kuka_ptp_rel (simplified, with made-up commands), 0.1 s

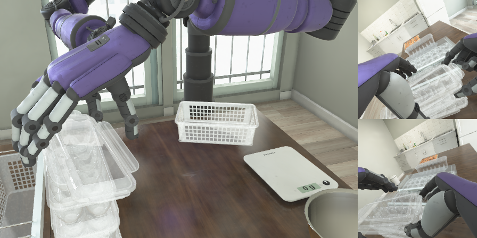R joints 72 1 -82 74 5 -60 145, 971 247 185, 48 72 -50, 83 -56 0, 60, tips 26 24 218, 26 142 219, 11 79 110, -17 75 98, -39 74 89. L joints 81 40 -65 69 79 -58 -2, 1020 361 232, 7 -11 -99, -88 46 -11, 168, tips 26 24 213, 37 -188 216, 7 -188 217, -22 -188 210, -49 -186 177. Torso joints 418. Camera 1415 884 590, -73 -52 -45, -58 82 -1

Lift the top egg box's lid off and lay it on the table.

R: GRIP(45.5)
L: PTP_REL {A1 -0.34, A2 -0.07, A3 0.02, A4 -0.06, A5 -0.14, A6 0.29, A7 -0.06}
